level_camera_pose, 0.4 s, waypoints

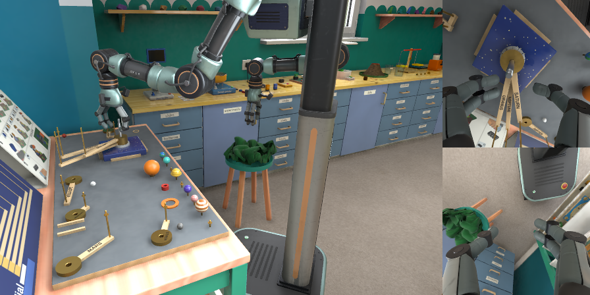R 152 431 1347, 1 100 3, -47 3 -88, 60, tips 0 -39 146, 12 38 146, -12 38 146. L -369 367 1021, 0 100 0, 85 0 -52, 50, tips 0 34 131, 12 -33 132, -12 -33 132. Base. Camera 477, 0 39 92, 100 -1 0
R538608587501600503453503412060t500500500i500500500m500500500 L408592505500600500585500448050t500500500i500500500m500500500 B500500500

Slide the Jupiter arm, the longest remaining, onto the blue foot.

Ri500501500m500501500 L398576475500600500600500494051t500500501i500500501m500500501
